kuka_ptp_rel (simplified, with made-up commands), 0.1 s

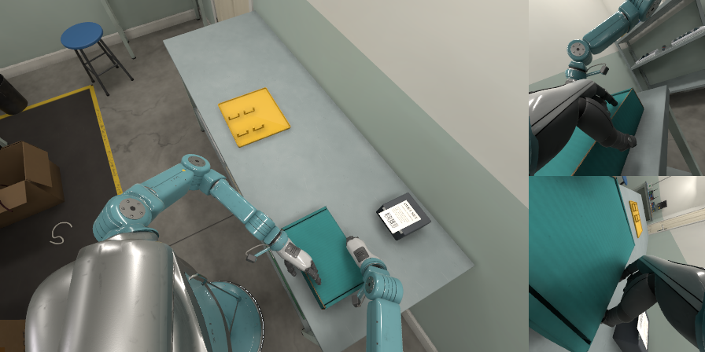R joints 79 24 -85 73 84 -38 -56, 622 -41 60, 47 0 -88, 0 100 0, 47, tips 15 4 125, 15 89 126, 6 44 74. L joints 50 38 -73 115 36 -26 30, 421 -27 64, 8 -51 -86, -56 69 -46, 47, tips 15 -5 124, 15 -89 126, 6 -44 74. Torso joints 281. Base. Camera 282 -81 939, 19 43 -88, 89 -46 -3

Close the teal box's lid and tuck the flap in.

R: GRIP(46.7)
R: SET_index({index_x 0.0, index_y -1.1, index_z 0.0})
L: GRIP(45.3)
L: SET_thumb({thumb_x 0.4, thumb_y -1.1, thumb_z -0.3})
